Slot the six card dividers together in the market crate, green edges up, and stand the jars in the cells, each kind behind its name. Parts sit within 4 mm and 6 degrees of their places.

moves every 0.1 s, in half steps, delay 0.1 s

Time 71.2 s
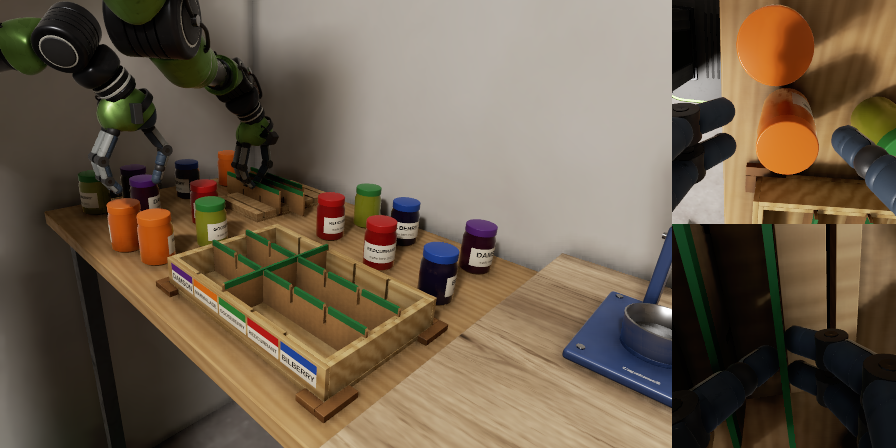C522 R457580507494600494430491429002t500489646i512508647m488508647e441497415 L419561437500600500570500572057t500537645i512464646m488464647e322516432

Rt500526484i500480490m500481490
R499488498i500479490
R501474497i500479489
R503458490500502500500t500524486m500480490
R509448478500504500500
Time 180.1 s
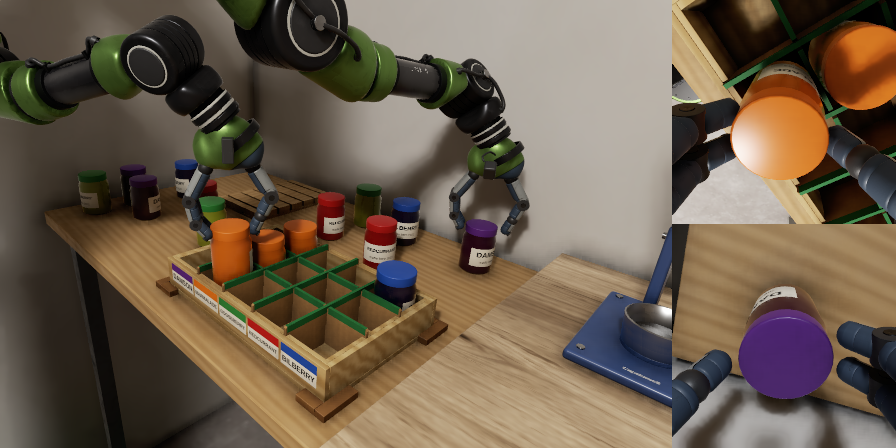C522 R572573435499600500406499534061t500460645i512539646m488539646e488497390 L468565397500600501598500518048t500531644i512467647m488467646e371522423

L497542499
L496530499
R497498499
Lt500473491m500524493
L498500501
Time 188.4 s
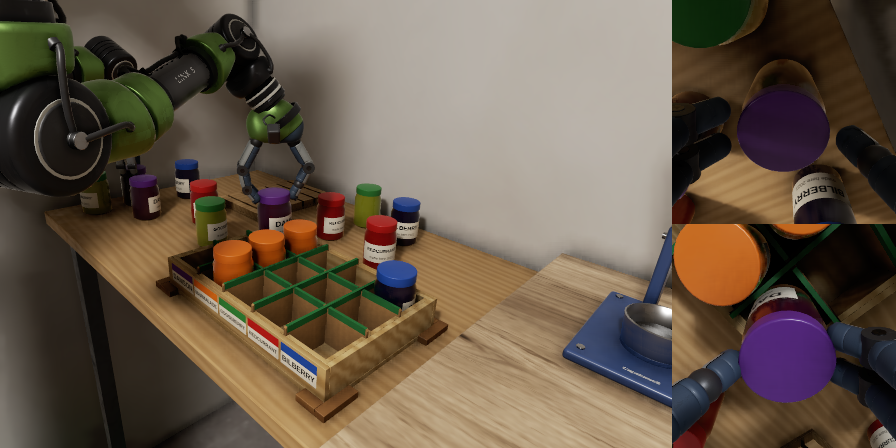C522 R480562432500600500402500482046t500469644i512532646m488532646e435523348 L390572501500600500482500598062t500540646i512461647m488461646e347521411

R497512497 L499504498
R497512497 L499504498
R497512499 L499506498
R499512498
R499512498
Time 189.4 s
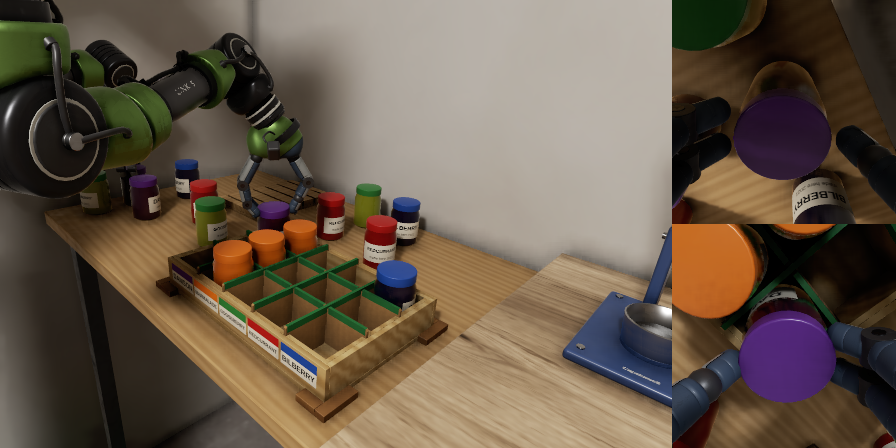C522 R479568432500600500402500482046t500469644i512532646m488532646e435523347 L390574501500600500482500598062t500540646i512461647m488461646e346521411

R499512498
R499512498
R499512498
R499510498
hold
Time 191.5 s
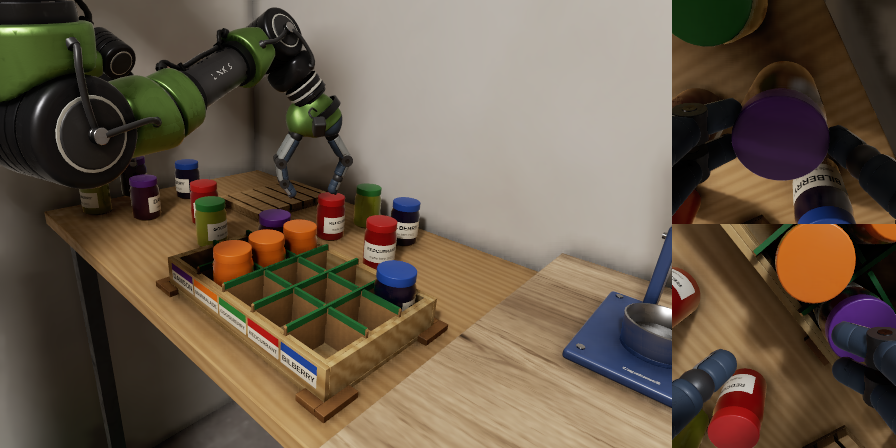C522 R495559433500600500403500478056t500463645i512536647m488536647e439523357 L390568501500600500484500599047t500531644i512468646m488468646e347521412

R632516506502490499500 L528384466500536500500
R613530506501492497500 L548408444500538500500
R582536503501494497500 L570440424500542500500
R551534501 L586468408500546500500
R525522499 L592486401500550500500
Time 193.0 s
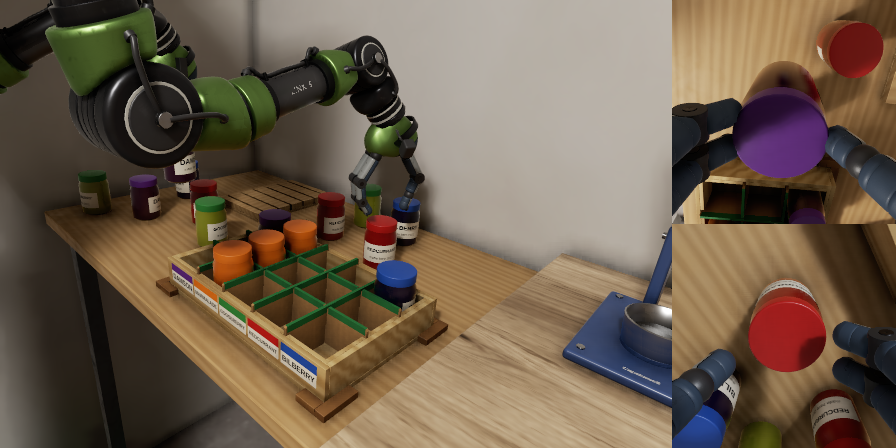C522 R527566435500600500405500470057t500462646i512536647m488536647e451520367 L433544457500600501571500570046t500531644i512468646m488468646e343522425

L597498397497550499500
L600498394499550498500t500473491i500523493m500524493
L602500393499548498500
L598508395499544498500
L592518401497540499500
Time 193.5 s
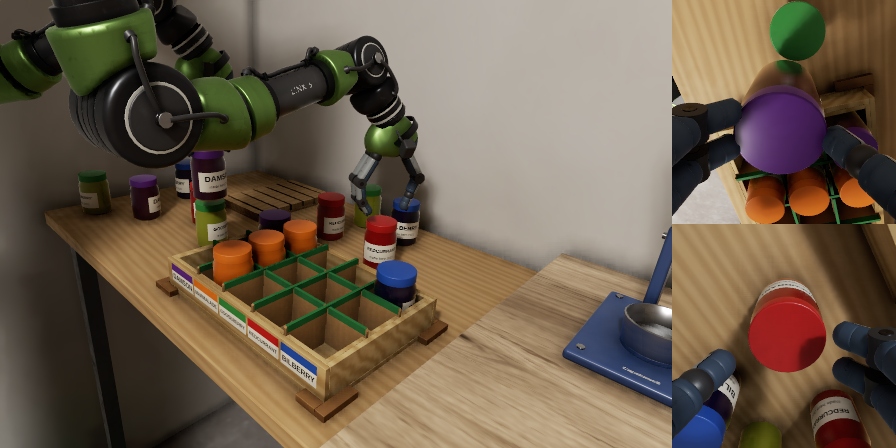C522 R527566435500600500405500470057t500462646i512536647m488536647e451520367 L453544436499600501591500541046t500531644i512468646m488468646e358523428

L575540420497532499500
L556558442497526499500
L532562465499516498500
L513552483499510498500
L502532493
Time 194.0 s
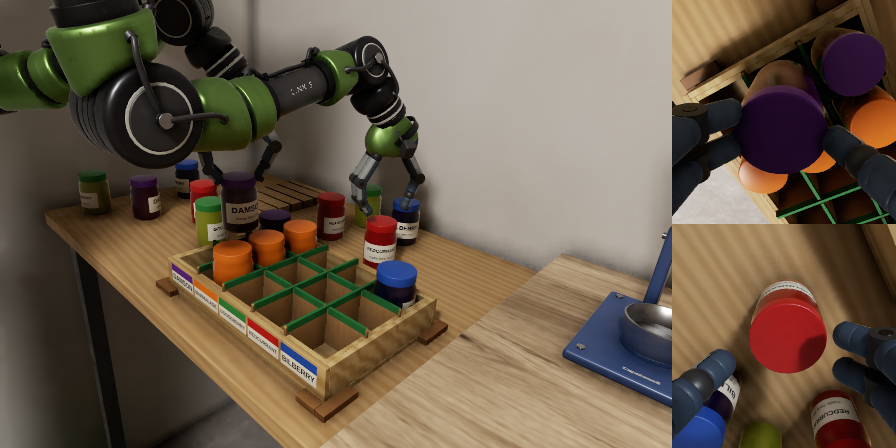C522 R527566435500600500405500470057t500462646i512536647m488536647e451520367 L467553421499600501598500520046t500531644i512468646m488468646e368523427

hold
L498504501
R497498499
hold
hold
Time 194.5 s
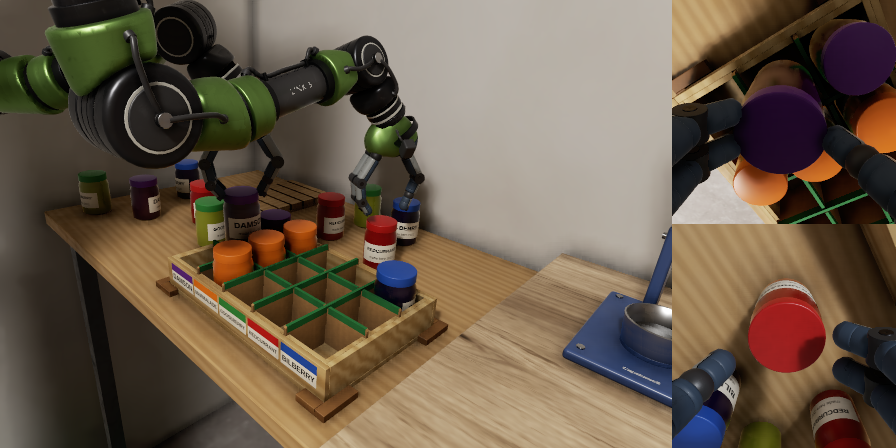C522 R527566435500600500405500470057t500462646i512536647m488536647e451520367 L468557420500600500598500518046t500531644i512468646m488468646e367523427

hold
hold
R496498499
L496496501
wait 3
R498508501t500497500i500503500m500503500 L497506499499500503500
R496520501 L497516499497500503500
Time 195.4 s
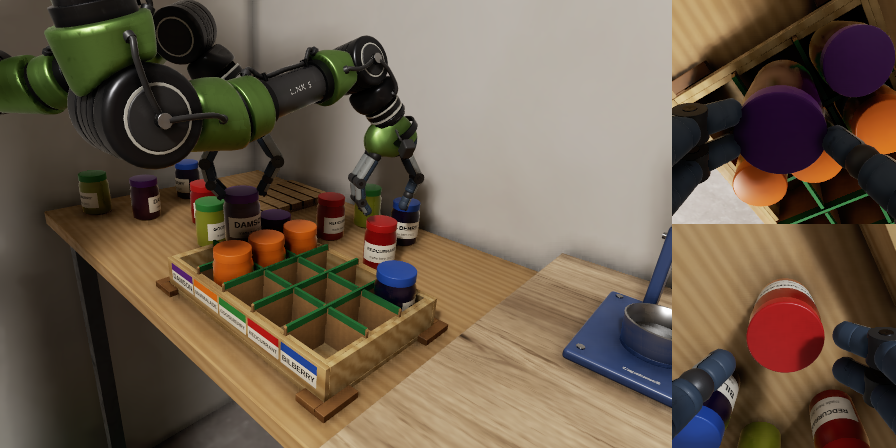C522 R527566435500600500405500470057t500462646i512536647m488536647e451520367 L468557420500600500598500518046t500531644i512468646m488468646e367523427

R496532501t500498500 L498530501497500503500
R496538499i500501500 L500542500
R497536499 L497554499
R497530499 L497558499
L496550499
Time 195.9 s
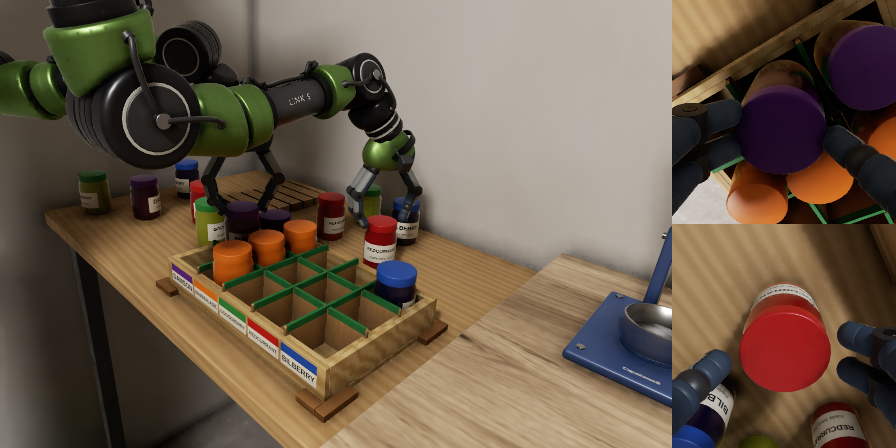C522 R527572435500600500405500469062t500460646i512539647m488539647e451521367 L468565420498600499598502518046t500531644i512468646m488468646e367523427

R497508499 L497536499
L497520499
hold
hold
hold
Rt500504500i500496500m500496500 Lt500480495i500518496m500518496
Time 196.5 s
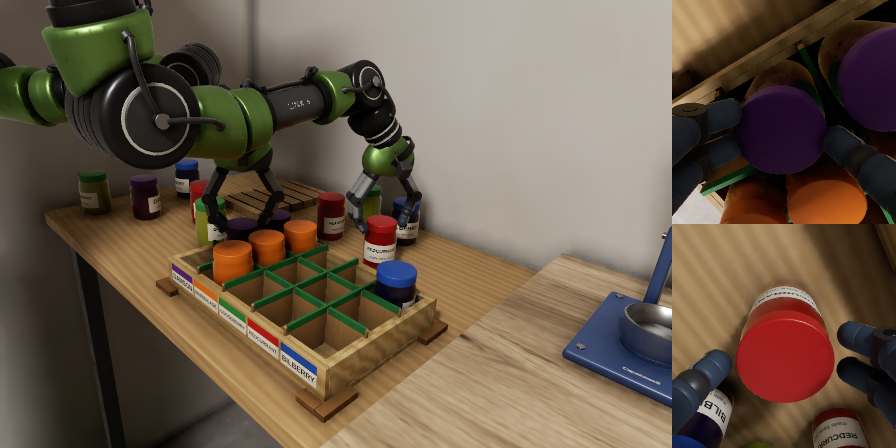C522 R527574435500600500405500470062t500460646i512539647m488539647e451521367 L468571420498600499598502518046t500531644i512468646m488468646e366523427

Rt500512500i500488500m500488500 L498500501t500493499i500506499m500506499
Rt500507499i500495500m500495500 L498498501t500501500i500499500m500499500
Rt500502500i500498500 L498496501t500502500i500498500m500498500
Rt500509498i500494499m500494499 L498484501t500503500i500497500m500497500
Rt500520495i500485497m500485497 L496470501
Rt500530490i500477494m500477494 L488456509500498500500
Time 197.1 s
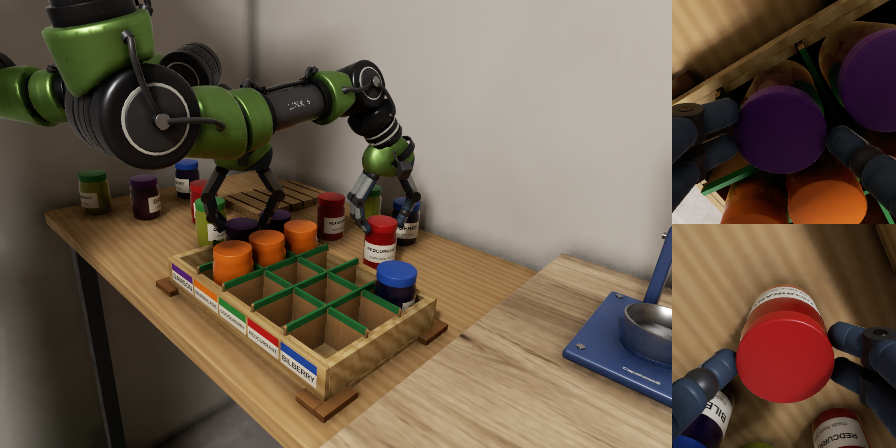C522 R527574435500600500405500470050t500466646i512533647m488533647e451521367 L468570420498600499598502518052t500534644i512466646m488465646e366523427

R497496499t500529489i500476493m500477493 L475452520500494500500t500501500i500499500
R497486497t500529490i500475493m500476493 L451460541500488500500t500502500i500499500
R495472493 L429472564500480500500t500502501
R491452482 L410488581500470500500t500502501
R485436465500502500500 L402498588500464500500
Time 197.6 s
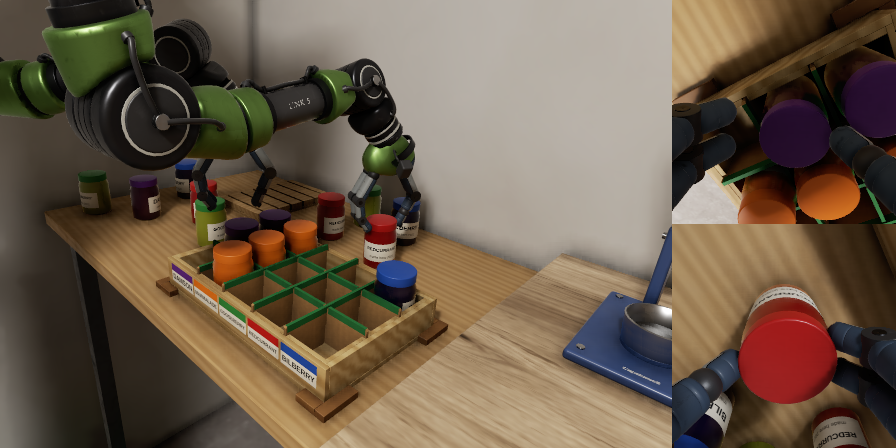C522 R527573435500600500405500469046t500469645i512533647m488532646e451521366 L462563426499600499597502523055t500536645i512464646m488464646e361523428

R479422442500506500500 L399504592502458499500
R473416420500508500500 L399504592502456499500
R470414405500510500500 L402504588503454501500
R467420397500510500500 L404504588503452501500
R464426394500510500500 L405506585503452501500
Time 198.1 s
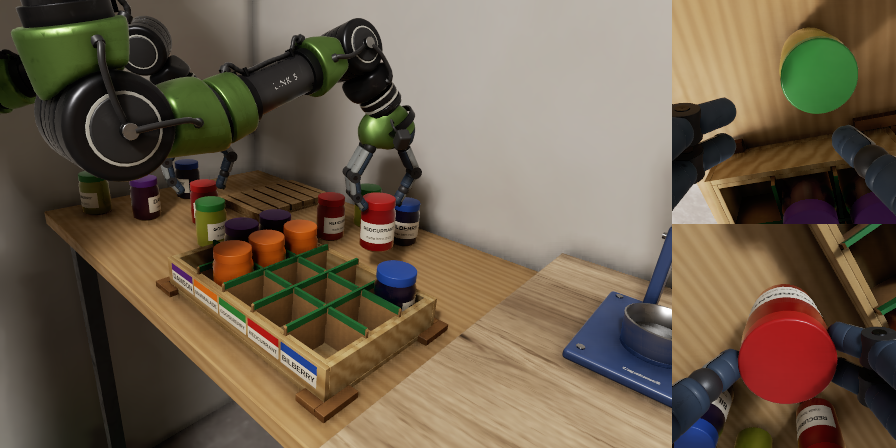C522 R523559424500600501404500473046t500469645i512533647m488532646e445522360 L443563445500600498587501549057t500537645i512464646m488464646e343522427

R464438394498510501500 L406506587503452501500
R467460401498510501500 L404506588504454499500
R471486413498508501500 L401506591504454501500
R478518432498506501500 L399508592503456501500
R483542453 L401506591503460501500
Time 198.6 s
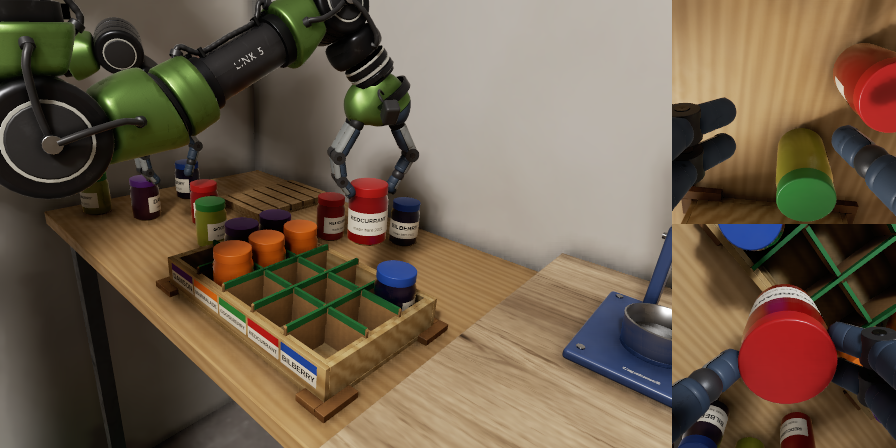C522 R516548403500600501402500480046t500469645i512533647m488532646e435523350 L424564462500600499566501575057t500537645i512464646m488464646e332519419

R490548472500504500500 L407506584503466501500
R495542487 L418506574503474501500
R498526494 L437504557503482501500
L457502539
L476500521
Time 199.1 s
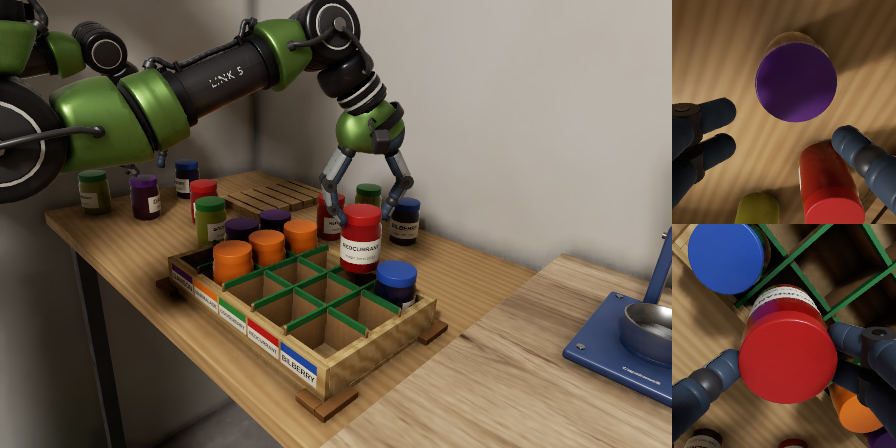C522 R515556397500600501402500482046t500469645i512533647m488532646e429523346 L406565479500600499547501588057t500537645i512464646m488464646e333518407

L487500511
R497498499
hold
hold
hold
hold
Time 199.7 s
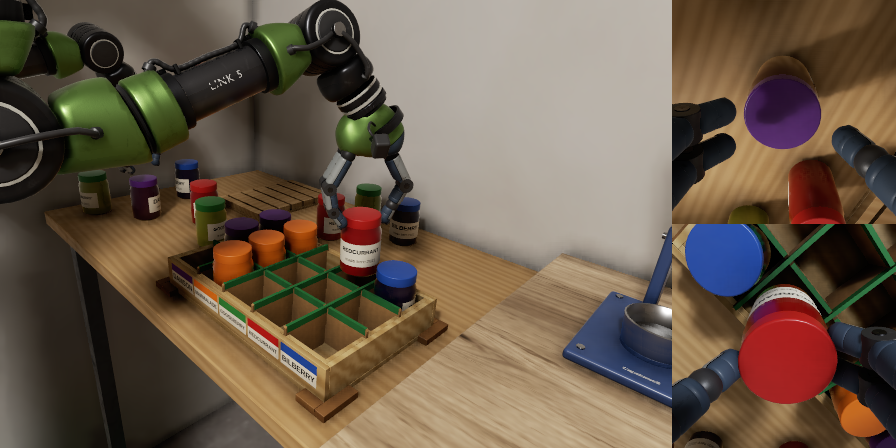C522 R514557397500600500402500482046t500469645i512533647m488532646e429523346 L404566482500600500546500589057t500537645i512464646m488464646e335518406

L499500498
hold
hold
L499500498
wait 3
R497498499 L497502499t500503500i500497500m500497500
R497502499t500527491i500475492m500475493 L497506499
R497506499 L497510499
R499508498 L497512499
R500508500 L499514498
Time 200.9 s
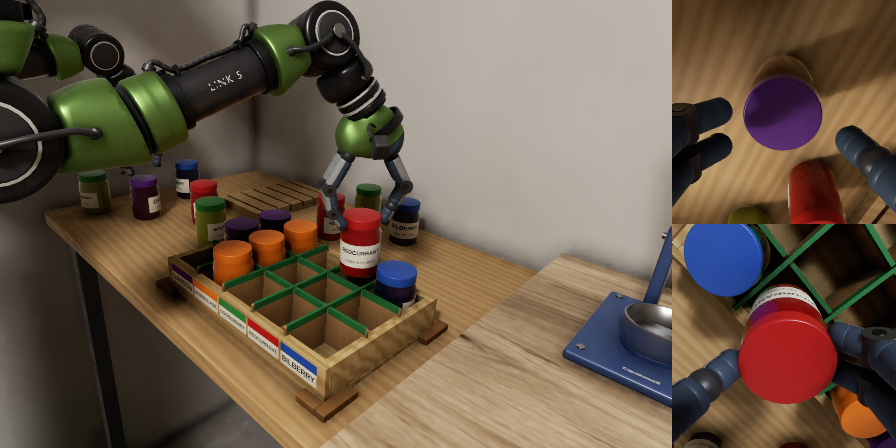C522 R514558397500600500402500482046t500469645i512532647m488532647e429523346 L404567482500600500546500589061t500540645i512462646m488462646e334517406

R499506498 L499514498
R497506499 L499516498
R497506499 L497514499
R497506499 L497514499
R500506500 L497514499
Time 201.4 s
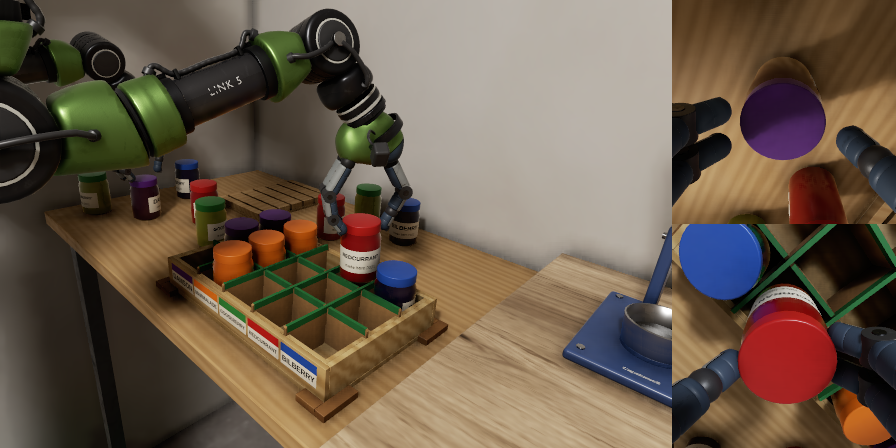C522 R514560397500600500402500482046t500469645i512532647m488532647e428523345 L404570482499600500546500589062t500540645i512462646m488461646e334517406

R499506498 L497514499
R499506498 L497514499
R497508499 L499510498
R497510499 L499508498
R497512499 L499506498
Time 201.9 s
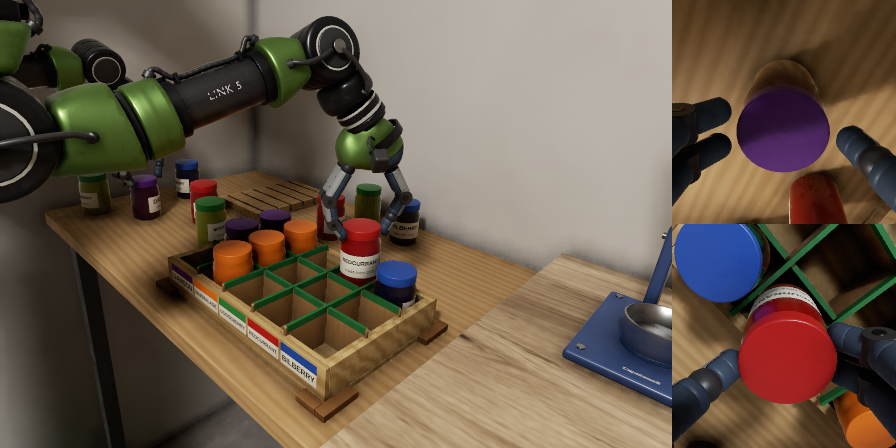C522 R515562397500600500402500482046t500469645i512532647m488532647e428523345 L404573482500600500546500589062t500540645i512462646m488461646e334517405

R497512499 L497506499
R499512498 L497506499
R499512498 L497506499
R499512498
R497512499 L500504500
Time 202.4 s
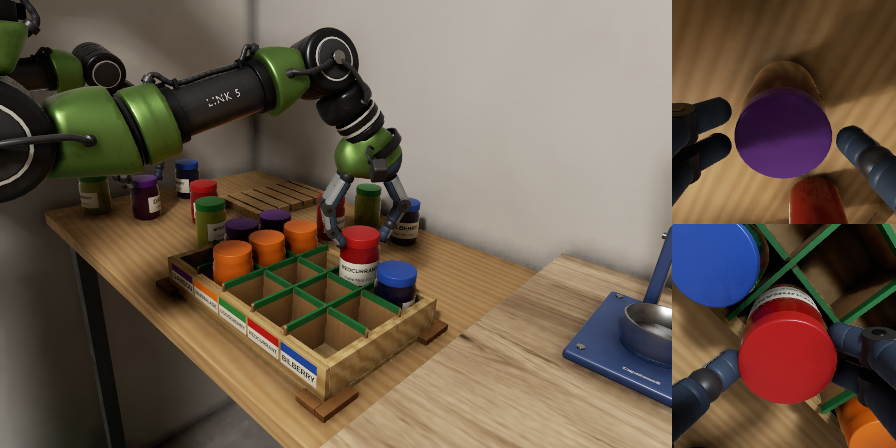C522 R515565397500600500402500482046t500469645i512532647m488532647e428523345 L404574482500600500546500589062t500540645i512462646m488461646e334517405

R498512501
R498512501
R497512499
R499512498
R499512498
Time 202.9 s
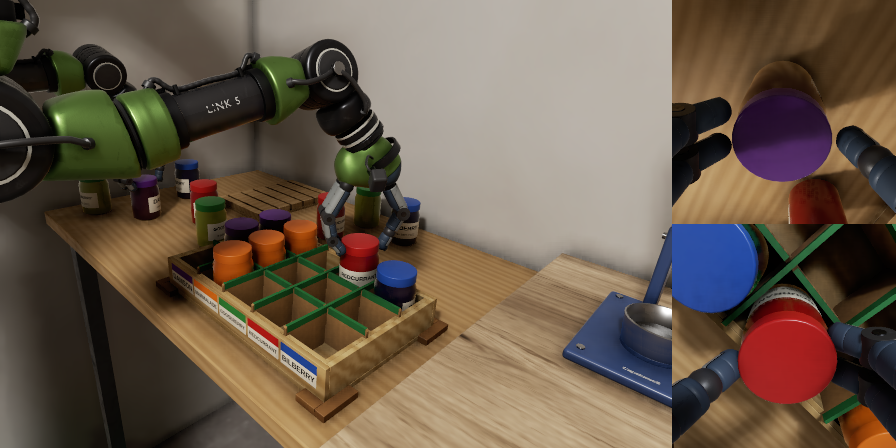C522 R515568397500600500402500482046t500469645i512532647m488532646e427523345 L404575482500600500546500589062t500540645i512462646m488461646e334517406

R499512498
R497512499
R497512499
R497512499
R497512499
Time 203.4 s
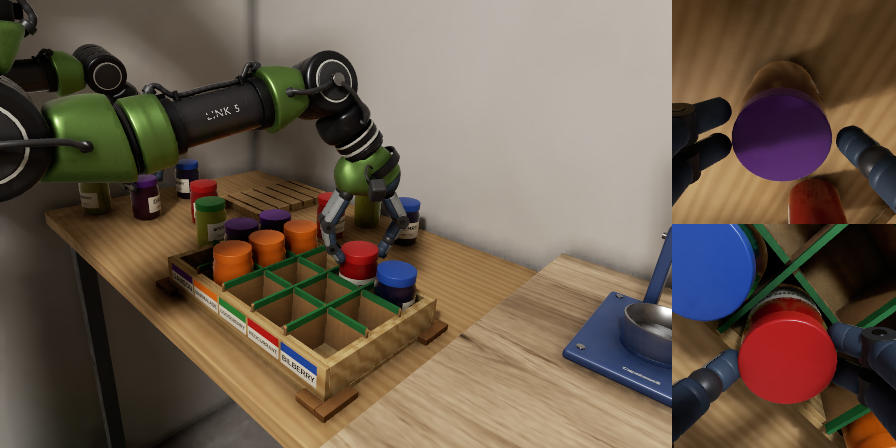C522 R515571397500600500402500482046t500469645i512532646m488532646e427523344 L404575482500600500546500589062t500540645i512462646m488461646e334517406

hold
hold
R497502499
L497500499
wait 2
Rt500514497i500487497m500487497 Lt500492500i500508500m500508500
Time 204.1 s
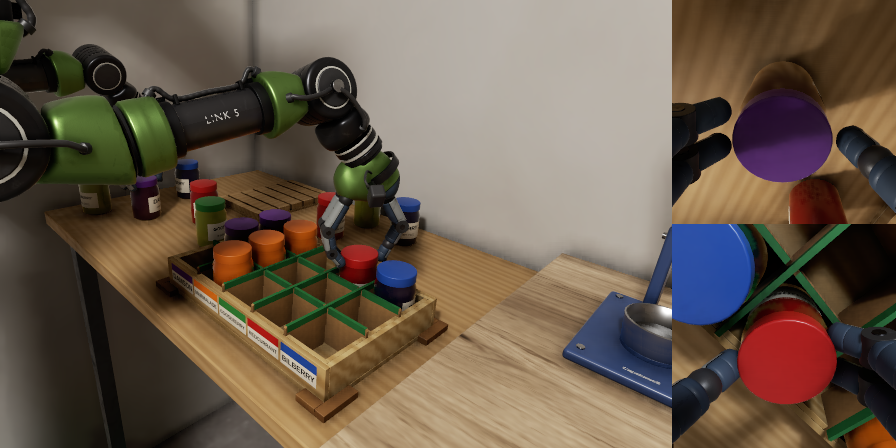C522 R515572397500600501402500482046t500469645i512532646m488532646e427523344 L404575482500600500546500589062t500540645i512462646m488461646e334517406

R497500499t500501500i500500501m500500501 Lt500497500i500502500m500502500
Rt500499500i500502500m500502500 Lt500488498i500509499m500509499
R497496499t500498500i500503500m500503500 Lt500495500i500505500m500505500
R497484499t500498500i500503500m500503500 Lt500501500i500500501
R499468498i500502500 Lt500490498i500507499m500507499
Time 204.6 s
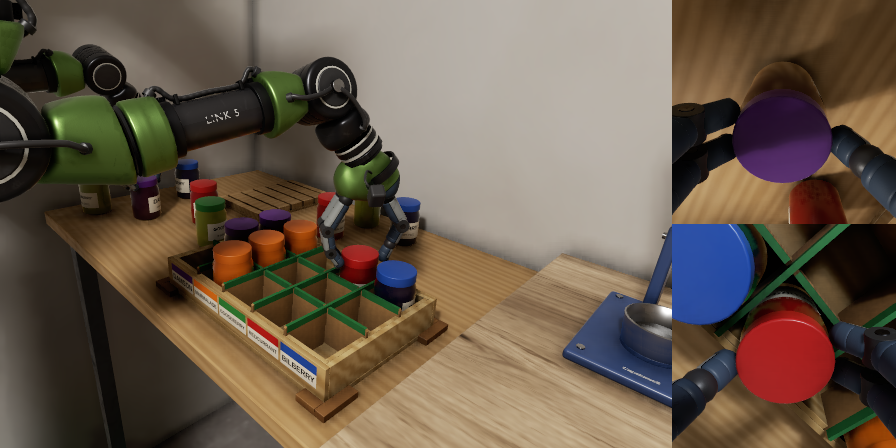C522 R515572397500600500402500482052t500465645i512535647m488534647e427523344 L404575482500600500546500589051t500534645i512467646m488467646e334517406

R501444504500502500500 Lt500478494i500516497m500515497
R504426511500506500500 L499496498t500469490i500523494m500521495
R512426532500512500500 L501486496t500471490m500522494
R522438556500516500500t500499500 L504470492t500471490i500524493m500524493
R535460585500522500500 L516452475499504498500
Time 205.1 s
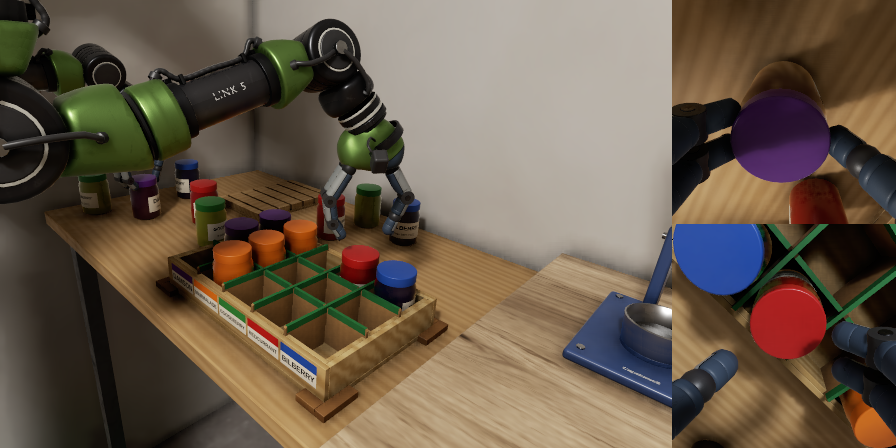C522 R516561400500600500401500486055t500464645i512536647m488536647e430523346 L404574482500600500546500589048t500532644i512467646m488468646e334517406

R545478607500528500500 L531440455500512500500m500524494
R550490620500534500500 L550436431500520500500
R552496626500538500500 L562434412500528500500
R550498629500540500500 L570436398499534498500
R552496628499540498500 L572436393499538498500
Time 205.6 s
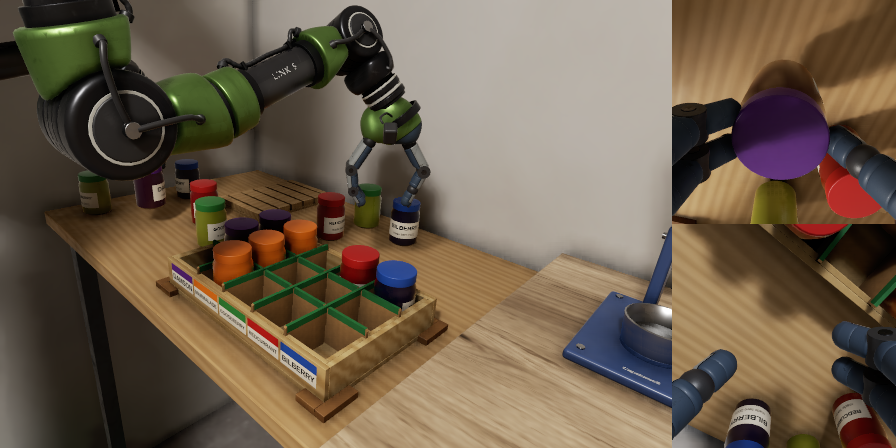C522 R525557422500600500400500507055t500463645i512536647m488536647e447522361 L412563471500600501556500583047t500531644i512468646m488468646e330517410

R552496628501540497500 L575440390497542499500
R552496628501540497500 L577442389498544501500
R550502627502538499500 L578448387498546501500
R550508620500534500500 L580454386500546500500
R541526602500528500500 L580464384497548499500
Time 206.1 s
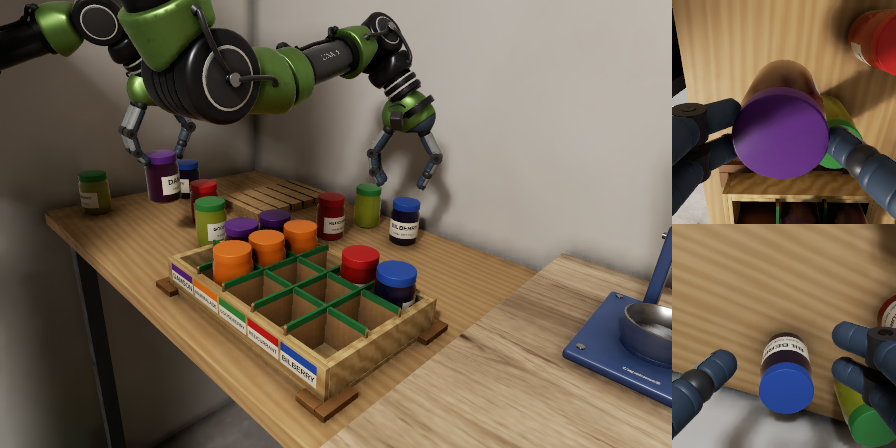C522 R536558448500600500406500534055t500463645i512536647m488536647e464512385 L427552449500600501577500564047t500531644i512468646m488468646e331519423

R534540581500520500500 L581472384497546499500
R522546554502514499500 L583480381497546499500
R512538532 L582488379500544500500
R505524513 L582500379500540500500
L580512384498536501500
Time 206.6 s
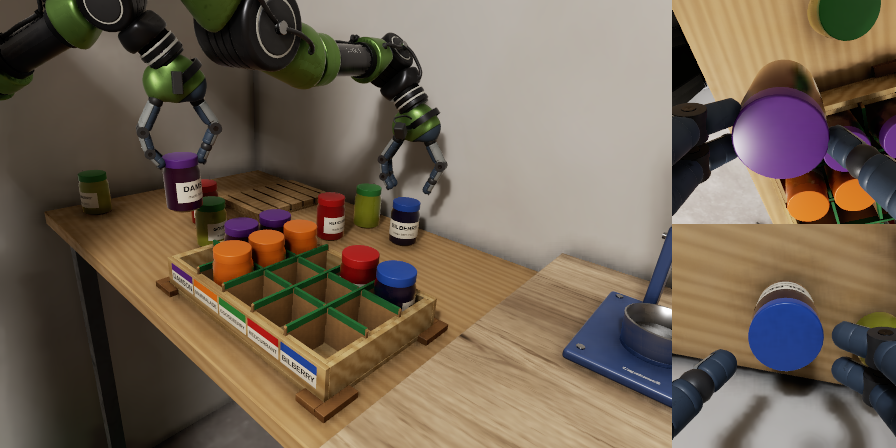C522 R542565463500600500411500546055t500463645i512536647m488536647e474498402 L444547426500600501593500536047t500531644i512468646m488468646e346522430

L569530403497530499500
R497500499 L553544423497524499500
L534550452499516498500
L516544475
L505528490
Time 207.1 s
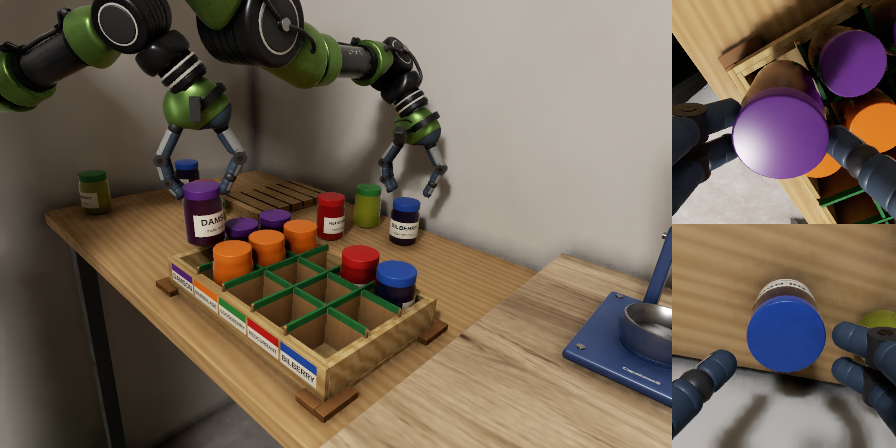C522 R542566463500600500411500546055t500463645i512536647m488536647e475497402 L456554409500600501598500519047t500531644i512468646m488468646e358523428

hold
hold
hold
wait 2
R497508497t500497501i500503500m500503500 L498506501498500501500t500473491m500524493
R497520497 L498518501
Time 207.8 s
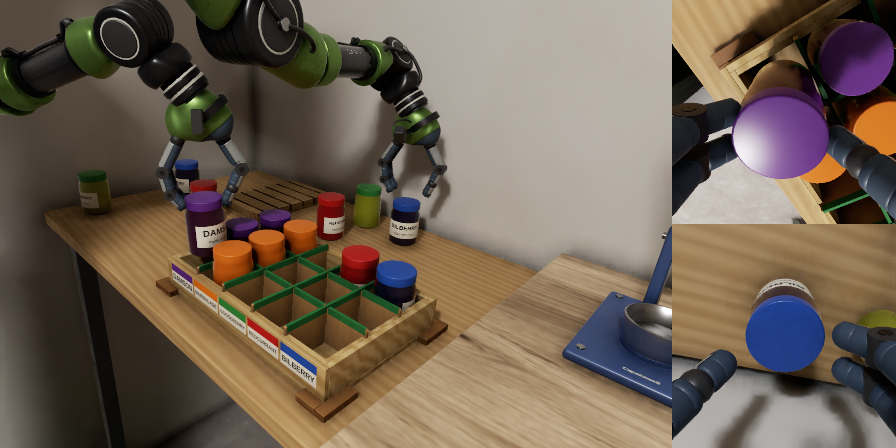C522 R542566463500600500411500546055t500463645i512536647m488536647e475497402 L456557408500600500598500518047t500531644i512468646m488468646e358523428

R497532497 L498532501
R497538497 L498542501
R497536497 L499552498
R497528499 L499560498
R497516499 L497554499
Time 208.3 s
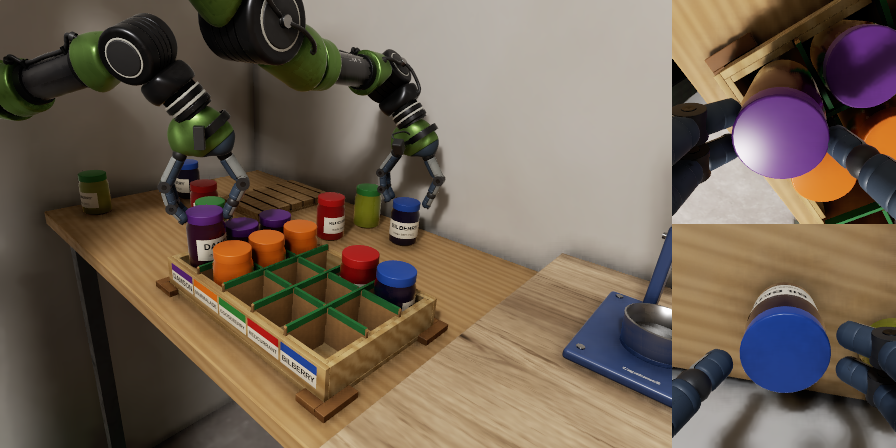C522 R542572463500600500411500546061t500461646i512539647m488538647e475496403 L456564409500600499598500518047t500531644i512468646m488468646e357523429

L497540499
L497522499
hold
hold
hold
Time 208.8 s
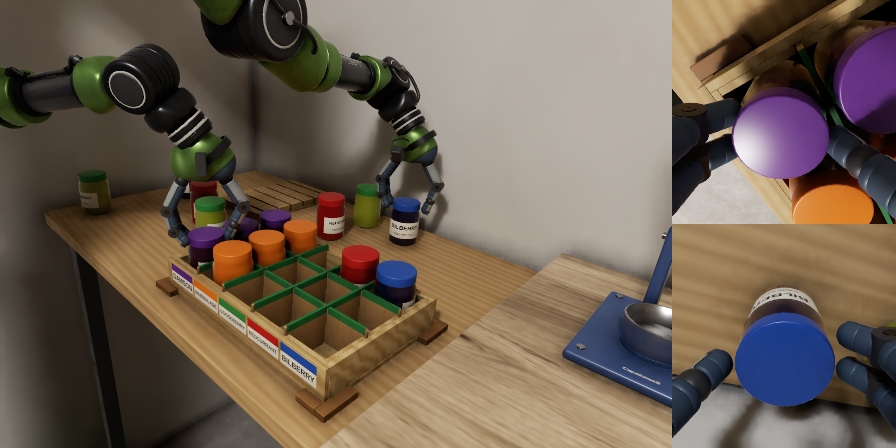C522 R542575463500600500411500546061t500460646i512539647m488538647e476495404 L456572409500600499598500518047t500531644i512468646m488468646e356523429

Rt500504500i500496500m500496500 L497500499t500479494i500518495m500518495
Rt500512500i500488500m500488500 L497498499t500493499i500506499m500506499
Rt500508498i500494499m500494499 Lt500501500i500499500m500499500
Rt500500499i500498500m500498500 L497494499t500502500i500498500m500498500
Rt500510498i500493499m500493499 L497482499t500502500i500497500m500497500
Rt500522495i500484497m500484497 L496466501
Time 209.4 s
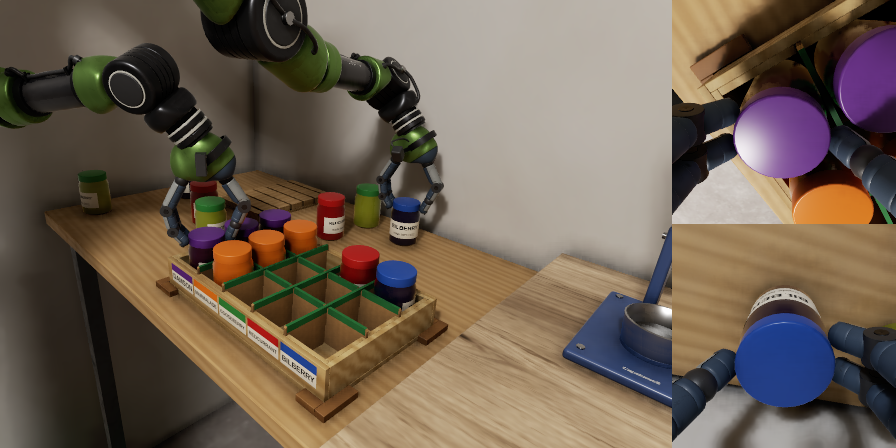C522 R542575463500600500411500546052t500465645i512534647m488533647e476495404 L456572409500600499598500518052t500534645i512466646m488466646e356523429

Rt500532489i500477494m500477493 L493454515500498500500t500501500m500498500
R497496499m500477493 L488452536500492500500
R497482499i500476493m500476493 L477462572500482500500t500501500
R497464497 L469478603500472500500t500502500
R495436487499502498500m500475493 L463492622500462500500
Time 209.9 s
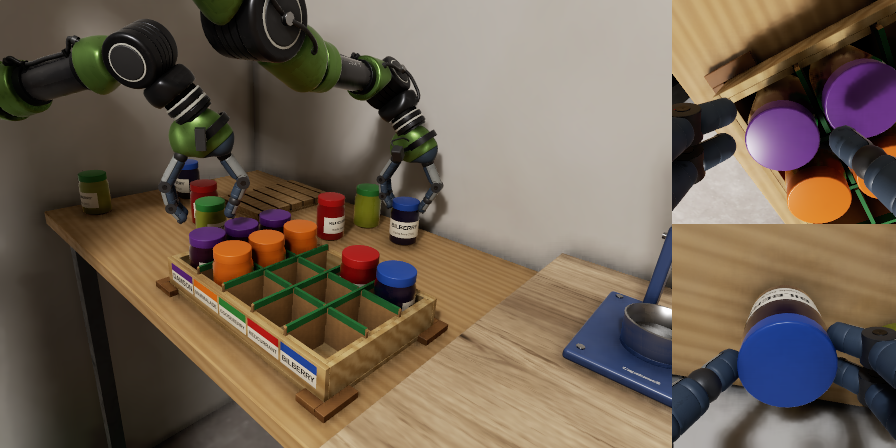C522 R542574463500600500411500546047t500468645i512533646m488532647e476496404 L454564416500600499597500524055t500536645i512465646m488464646e355523429

R489418470499504498500 L460500631502456499500
R480410437500506500500 L459504629503452501500
R468416405500508500500 L461506627503450501500
R461426380501510502500 L462506624503448501500t500500501i500499500
R457434369498512501500 L464506624502448499500
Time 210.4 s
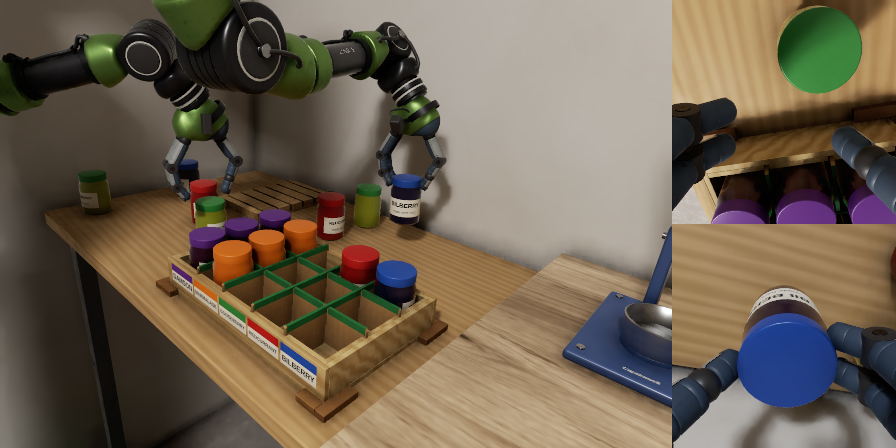C522 R539559453501600500413500549047t500468645i512533646m488532647e470505395 L447564442500600499585501552056t500537645i512464646m488464646e347523428

R458440364498514501500 L461508629502450499500
R458442364498514501500 L461508633503452501500
R457444362498514501500 L461508629503458501500
R457444362498514501500 L465506617503466501500
R456452361498514501500 L472504589502476499500
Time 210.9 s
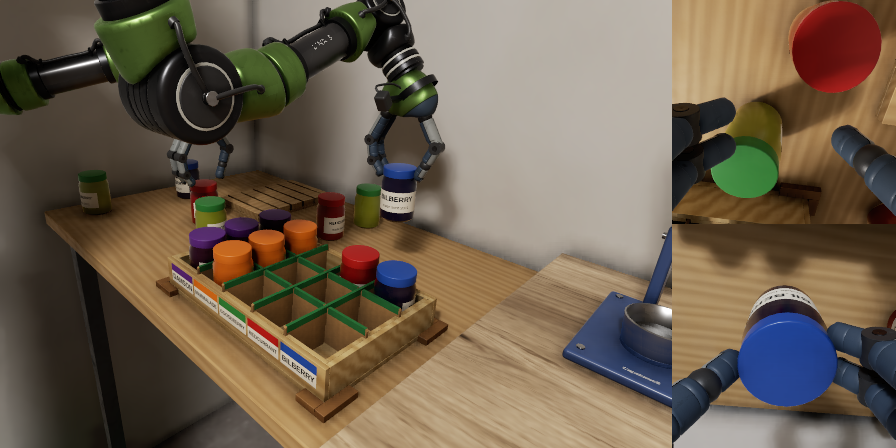C522 R531547426501600500417500556047t500469644i512532646m488532647e460516377 L440566467500600499564501577057t500537646i512464646m488464646e348523425

R456462359500514500500 L480502562
R454476355500514500500 L489500536
R454486353498514501500t500527491 L493500517503498501500
R455494352498514501500
R457500356498514501500
